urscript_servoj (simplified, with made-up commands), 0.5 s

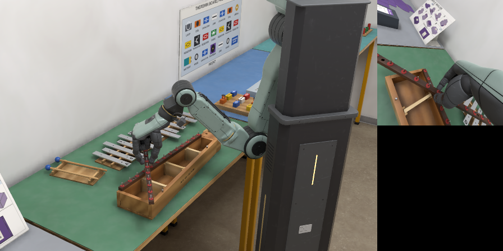R joints -93 9 127 -9 -100 12, 65 488 135, -2 -1 -100, 23 97 -1, 2, tips 19 42 149, 22 71 150, 8 54 76, -14 52 67. Torso joints 610. Base. Camera -1387 787 994, 86 -26 -44, -28 -96 3
servoj([-1.6258, 0.1548, 2.2152, -0.1596, -1.7510, 0.2127])
rq_move(251)
set_thumb([0.019, 0.042, 0.149])
set_index([0.022, 0.071, 0.150])
set_middle([0.008, 0.054, 0.076])
set_ring([-0.014, 0.052, 0.067])
set_torso([0.610])
set_base([0.000, 0.000, 0.0000])

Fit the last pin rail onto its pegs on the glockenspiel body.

servoj([-1.7479, -0.0359, 2.4529, -0.4659, -1.9261, 0.5139])
rq_move(254)
set_thumb([0.021, 0.053, 0.145])
set_index([0.023, 0.060, 0.146])
set_ring([-0.014, 0.051, 0.068])
set_base([0.000, 0.000, 0.0002])
